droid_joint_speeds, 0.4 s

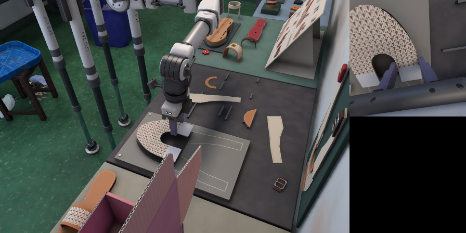R joints -17 93 95 96 86 85 86, 695 -270 833, -2 0 -100, -27 96 1, 47. Torso joints 587. Base. Camera 1099 -760 1485, -46 55 -69, 80 60 -5

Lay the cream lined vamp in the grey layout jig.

[0.01, -0.01, 0.02, 0.00, 0.02, -0.01, 0.04, 0.61, 0.000, 0.000, 0.000, 0.000]
